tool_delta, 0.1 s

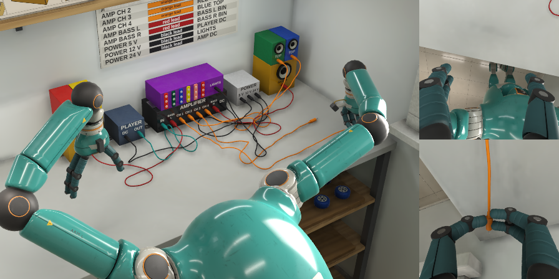R 510 1177 1812, 15 99 6, -30 -2 95, 4, tips 0 -11 129, 12 9 130, -12 10 131. L -269 973 1261, 0 100 0, 73 0 69, 126, tips 0 75 145, 12 -74 147, -12 -74 147. Base. Camera 1231, 1 56 83, 100 -2 0

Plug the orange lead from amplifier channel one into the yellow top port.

R541510469498500486497t500511494i500492496m500489494 L500500500 B500500500
